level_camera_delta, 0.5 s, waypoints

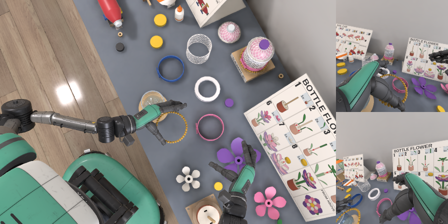R 184 1151 85, -37 61 70, 86 -6 51, 96, tips 15 -12 123, 21 106 124, 4 106 125, -13 107 122, -28 104 102. L 13 1211 182, 72 64 -29, -52 20 -83, 96, tips 16 13 123, 24 -127 113, 4 -122 122, -12 -99 121, -29 -106 101. Base. Camera 1370, 0 98 19, 100 0 0

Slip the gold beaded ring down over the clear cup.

R500500500t500500500 L445503585499516500500t497489503i500497497m500500500r501509501l500501500
